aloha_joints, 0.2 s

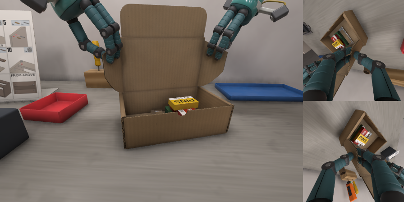R joints 73 78 -44 89 112 -83 -99, 522 -290 171, 5 47 -88, -60 72 35, 0, tips 0 -7 145, 12 8 147, -12 9 146. L joints 99 44 -65 86 102 -71 -69, 530 -26 173, 1 -47 -88, 65 68 -35, 0, tips 0 8 145, 12 -7 147, -12 -9 147. Torso joints 449. Base. Head -16 23. Camera 194 -25 206, 88 -25 -40, -27 -96 0
[1.732, 0.768, -1.140, 1.495, 1.788, -1.243, -1.200, 0.00, 0.000, 0.008, 0.145, 0.012, -0.007, 0.147, -0.012, -0.009, 0.147, 1.277, 1.365, -0.763, 1.545, 1.963, -1.452, -1.723, 0.00, 0.000, -0.007, 0.145, 0.012, 0.008, 0.147, -0.012, 0.009, 0.146, 0.449, 0.000, 0.000, 0.000, -0.278, 0.409]

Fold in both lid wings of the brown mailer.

[1.733, 0.768, -1.147, 1.517, 1.780, -1.227, -1.073, 0.00, 0.000, -0.003, 0.140, 0.012, 0.000, 0.144, -0.012, 0.002, 0.142, 1.271, 1.378, -0.768, 1.578, 1.971, -1.430, -1.600, 0.00, 0.000, 0.003, 0.141, 0.012, 0.000, 0.143, -0.012, -0.001, 0.142, 0.449, 0.000, 0.000, 0.000, -0.279, 0.409]
